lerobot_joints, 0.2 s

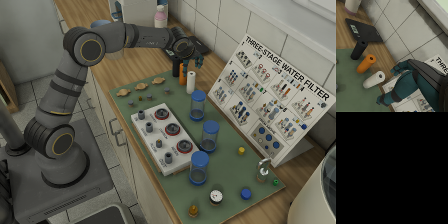R joints -28 35 -21 79 28 33 -25, 614 160 154, 0 -1 -100, 94 34 -1, 65, tips 12 0 104, 18 78 105, 3 78 105. Torso joints 573. Base. Camera 133 -571 822, 32 61 -72, 89 -46 -1
{"j1.pos": -28.2, "j2.pos": 35.3, "j3.pos": -20.9, "j4.pos": 79.2, "j5.pos": 28.3, "j6.pos": 32.9, "j7.pos": -24.6, "grip.pos": 81, "thumb_x.pos": 12.5, "thumb_y.pos": 0.2, "thumb_z.pos": 104.5, "index_x.pos": 17.6, "index_y.pos": 78.0, "index_z.pos": 105.3, "middle_x.pos": 3.4, "middle_y.pos": 78.1, "middle_z.pos": 105.1, "t1.pos": 572.6, "forward.pos": 0.0, "left.pos": 0.0, "turn_left.pos": 0.0}

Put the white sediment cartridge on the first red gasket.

{"j1.pos": -28.9, "j2.pos": 41.0, "j3.pos": -20.5, "j4.pos": 73.6, "j5.pos": 28.4, "j6.pos": 32.1, "j7.pos": -22.1, "grip.pos": 81, "thumb_x.pos": 12.5, "thumb_y.pos": 0.3, "thumb_z.pos": 104.5, "index_x.pos": 17.6, "index_y.pos": 77.9, "index_z.pos": 105.3, "middle_x.pos": 3.4, "middle_y.pos": 77.7, "middle_z.pos": 105.1, "t1.pos": 572.7, "forward.pos": 0.0, "left.pos": 0.0, "turn_left.pos": 0.0}
